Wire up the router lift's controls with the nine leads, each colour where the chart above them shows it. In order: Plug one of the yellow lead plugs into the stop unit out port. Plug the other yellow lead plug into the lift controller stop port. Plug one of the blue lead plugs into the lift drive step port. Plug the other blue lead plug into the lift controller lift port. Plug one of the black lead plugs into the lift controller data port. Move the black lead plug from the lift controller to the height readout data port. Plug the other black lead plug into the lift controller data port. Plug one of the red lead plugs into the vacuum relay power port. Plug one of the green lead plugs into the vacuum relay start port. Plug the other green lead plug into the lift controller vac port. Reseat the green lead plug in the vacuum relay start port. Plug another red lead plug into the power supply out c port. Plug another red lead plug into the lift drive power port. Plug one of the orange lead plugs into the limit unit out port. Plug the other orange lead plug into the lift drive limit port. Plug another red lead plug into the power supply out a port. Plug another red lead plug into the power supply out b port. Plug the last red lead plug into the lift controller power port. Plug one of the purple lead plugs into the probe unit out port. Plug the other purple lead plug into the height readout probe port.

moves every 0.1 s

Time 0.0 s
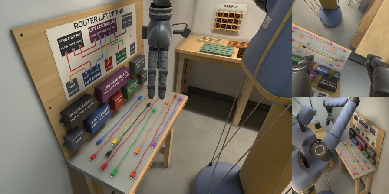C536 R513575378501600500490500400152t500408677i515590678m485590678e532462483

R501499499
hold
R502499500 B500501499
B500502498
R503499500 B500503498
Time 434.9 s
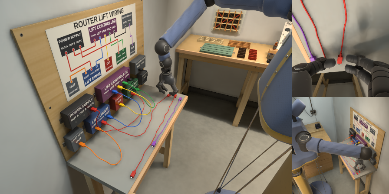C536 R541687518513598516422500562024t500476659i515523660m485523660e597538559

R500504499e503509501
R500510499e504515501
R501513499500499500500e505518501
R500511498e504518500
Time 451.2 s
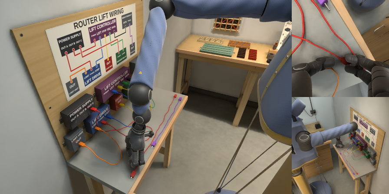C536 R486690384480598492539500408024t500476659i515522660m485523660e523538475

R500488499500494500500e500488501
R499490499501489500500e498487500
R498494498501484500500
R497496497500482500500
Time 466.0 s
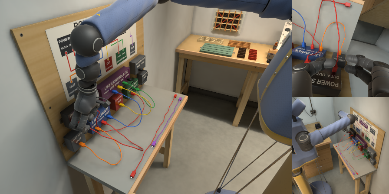C536 R445634384479598506475500403024t500476658i515522660m485522660e520519465

R537498475500481499500e502494506
R532502479500480500500e502498507
R527507485500480499500e502502508
R523510488500481499500
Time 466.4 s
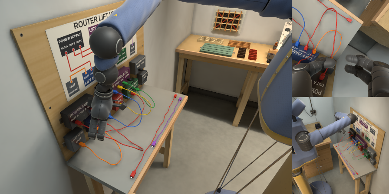C536 R459635375478598500503500400024t500476658i515522660m485522660e521516468

R522512490500481499500
R522513490499481499500
R522511490499480500500
R522511490500480500500
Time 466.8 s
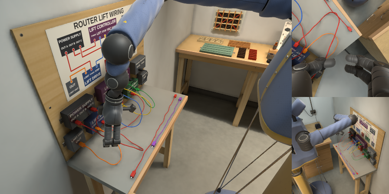C536 R468640371480598493531500405024t500476658i515522660m485522660e522518471

R522512490500481500500e501503504
R521512490500481499500
R521513490500480499500
R520516491500481500500
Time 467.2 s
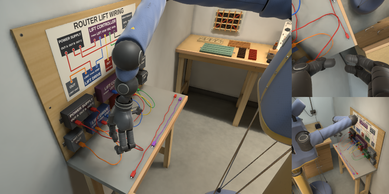C536 R476646367483598488557500418024t500476658i515522660m485522660e522519472

R520522494500481500500
R517528497500481499500
R516532500500480499500e500518503
R515535500500480500500e500516502
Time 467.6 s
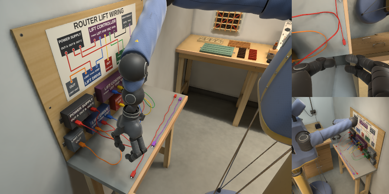C536 R484657366487598484578500437024t500476658i515522660m485522660e522525473

R515536500500482500500
R514538500500484500500
R510539502499488500500
R507543504500493500500
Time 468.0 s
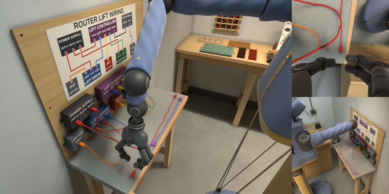C536 R489674366491598481590500457024t500476658i515522660m485522660e522534473

R503538504500497500500e501526499
R502526501e500517496
R501513500e501510500
hold
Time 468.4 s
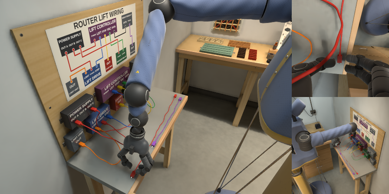C536 R490686367492598480592499460024t500476658i515522660m485522660e522542472

hold
hold
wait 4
R500499498
hold
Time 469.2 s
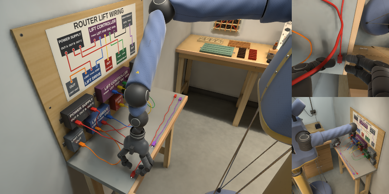C536 R490686367492598480592500460024t500476658i515522660m485522660e522542472

hold
hold
R500505499
R500510499
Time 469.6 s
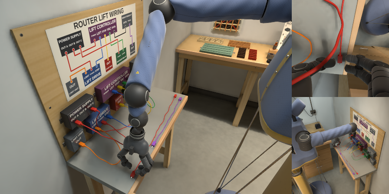C536 R490687367492598480592500460024t500476658i515522660m485522660e522543472

R501513499501500500500
R501512500
R501510500
R500507500
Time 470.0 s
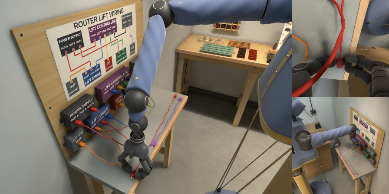C536 R490692367492598481592500460024t500476658i515522660m485522660e522547471

R501503499
hold
Ri500501501
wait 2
Rt500505500i500496501m500496500
hold
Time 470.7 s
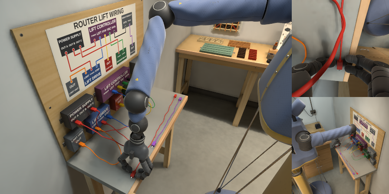C536 R490693367492598481592500460022t500477658i515521659m485522660e522548470

Ri500496501m500496500
Rt500503500i500496500m500496500
Rt500503500i500496500m500496500
Rt500503500i500496501m500496501
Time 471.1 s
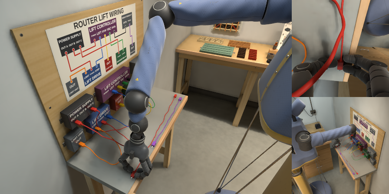C536 R490693367492598481592500460012t500482659i515516659m485517660e522548471

Rt500498500i500496501m500501500
Ri500496501
Ri500495501
Ri500495500
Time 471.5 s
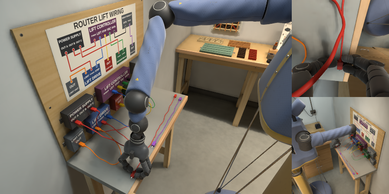C536 R490693367492598481592500460012t500480659i515511660m485518660e522548471

Ri500495500
Rt500502500i500501500
Rt500511494i500494496m500492496
Rt500521488i500487491m500484492
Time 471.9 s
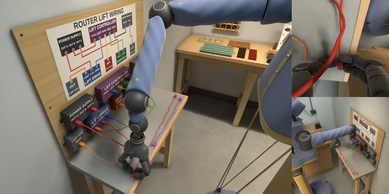C536 R490693367492598481592500460009t500481658i515509659m485517659e522548471

Rt500526483i500480487m500479488
Rt500522486i500482489m500482490
Rt500520487i500483490m500484492
Rt500523485i500481489m500482491
Rt500525482i500479487m500480489
hold
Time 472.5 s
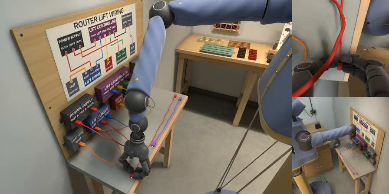C536 R490693367492598481592500460006t500484658i515509659m485515659e522547471

R500500499t500525482i500478487m500479489
R500499499
hold
Rt500526481i500477485m500478487
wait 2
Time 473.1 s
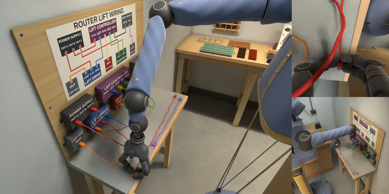C536 R490693368492598481592500460005t500484659i515509660m485515660e522547471

R501495499
R501489499
R503478497500503500500t500526482i500478486m500479488e499487502
R506468496500506500500t500523485i500480488m500481490e499481503
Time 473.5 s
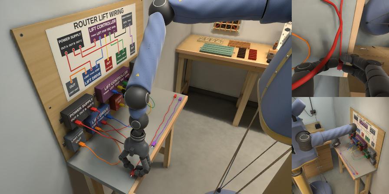C536 R491687367491598481590500457005t500484659i515509661m485515660e522544472

R509460494500510500500t500520487i500482489m500483491e500478506
R509455494500512500500t500521486i500480488m500482490e501477507
R509453495500513500500t500524483i500478486m500480488e501476505
R508452497500513500500t500526481i500476484m500478487e500472504
